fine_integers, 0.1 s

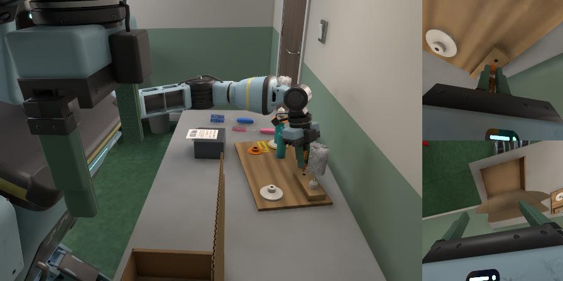R 353 -249 433, 0 0 -100, 0 100 0, 110. L 677 321 78, 16 -21 -96, 80 60 0, 14. Base. Camera 470 -476 576, -9 88 -47, 100 9 -2
35345,-24923,43333,7,31400,26,11000,67741,32148,7774,13000,25870,-1707,1362,0,0,0

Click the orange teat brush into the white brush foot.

35316,-24906,43339,7,31397,23,11000,63765,29981,8260,14146,25429,-1852,38,-15,13,1
